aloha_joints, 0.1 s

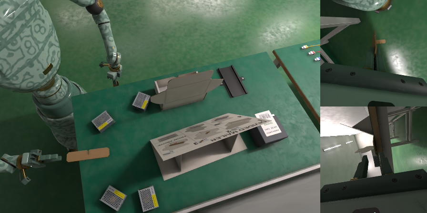R joints 28 63 -99 84 -89 -83 101, 353 -320 806, 85 52 1, 2 0 -100, 28. L joints 25 40 -79 70 68 -39 44, 283 257 562, 0 -22 -97, 0 97 -22, 3. Torso joints 355. Base. Camera 829 -307 1737, -15 40 -90, 91 40 3
[0.444, 0.694, -1.374, 1.220, 1.184, -0.678, 0.764, 0.02, 0.482, 1.092, -1.731, 1.468, -1.545, -1.454, 1.756, 0.26, 0.355, 0.000, 0.000, 0.000]

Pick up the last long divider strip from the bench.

[0.444, 0.694, -1.374, 1.219, 1.186, -0.677, 0.762, 0.03, 0.493, 1.083, -1.729, 1.463, -1.547, -1.437, 1.749, 0.26, 0.355, 0.000, 0.000, 0.000]
